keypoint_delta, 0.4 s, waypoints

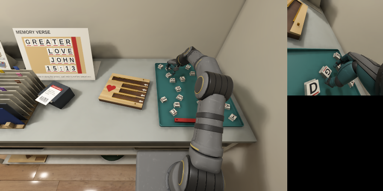R 171 595 646, 0 100 0, -52 0 85, 25, tips 13 13 105, 13 65 106, 5 37 62. Base. Head 0 53. Camera 633, 0 80 61, 100 0 0

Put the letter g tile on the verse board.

R492517498497500504502500496t500502500i500498499m500500501
